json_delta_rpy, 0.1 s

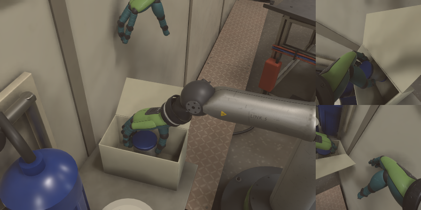R 537 -245 913, 0 0 -100, 100 0 0, 96, tips 15 -12 123, 21 106 124, 4 106 125, -13 107 122, -28 104 102. L 605 -27 732, 17 7 -98, -68 73 -7, 59, tips 13 -12 124, 21 -85 125, 4 -86 125, -13 -77 122, -28 -80 109. Camera 734 461 1322, -23 -70 -67, -95 31 0

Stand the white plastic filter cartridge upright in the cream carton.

{"left": {"grip": 0.81, "ring": {"ring_x": 0.0, "ring_y": -2.0, "ring_z": 0.0}, "little": {"little_x": 0.0, "little_y": -1.6, "little_z": -0.5}}}
